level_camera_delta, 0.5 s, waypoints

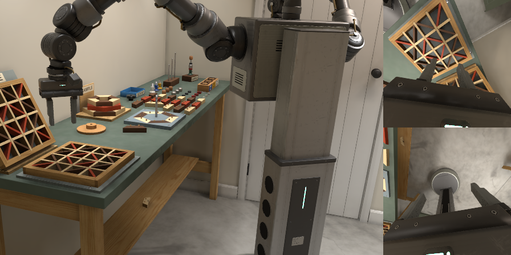R 371 203 1762, 0 100 0, 96 0 29, 110. L -354 342 1088, 0 100 0, -88 0 -48, 50. Base. Camera 505, 1 30 95, 100 -5 0

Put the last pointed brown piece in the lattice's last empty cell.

R500500500 L449471486500500501500 B500500500
